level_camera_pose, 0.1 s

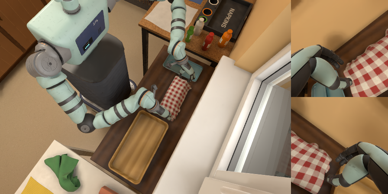R 90 909 238, 9 99 12, 80 0 -60, 35, tips 13 15 104, 17 63 106, 3 63 105. L 214 910 439, -7 99 -14, -89 0 45, 35, tips 13 -15 105, 18 -63 106, 4 -63 106. Base. Camera 984, -1 94 34, 100 1 0
R522727309509599512580500440035t500500500i500500500m500500500 L554727360493599486411500545035t500500500i500500500m500500500 B500500500

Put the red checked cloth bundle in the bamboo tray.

R523733310509599513582500442035m500501500 L552733360493599486410500543035
